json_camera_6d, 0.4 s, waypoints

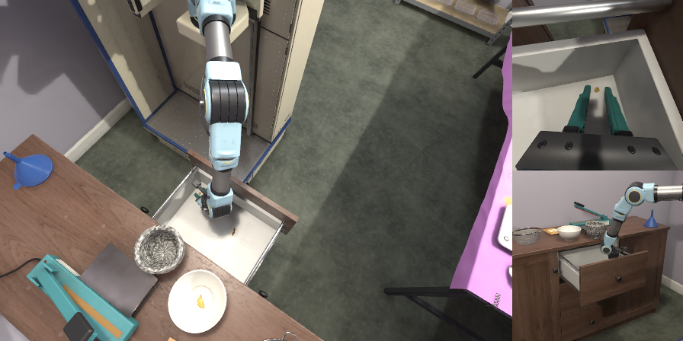R -222 90 1103, -42 -10 90, 76 -58 29, 26. Camera 1665, 5 -40 -92
{"arm": {"position": [-0.222, 0.090, 1.103], "rotation": [-0.489, -0.812, -0.320, 0.765, -0.575, 0.290], "gripper": 0.026}}

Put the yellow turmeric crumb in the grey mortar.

{"arm": {"position": [-0.233, 0.086, 1.119], "rotation": [-0.498, -0.807, -0.317, 0.759, -0.582, 0.290], "gripper": 0.006}}
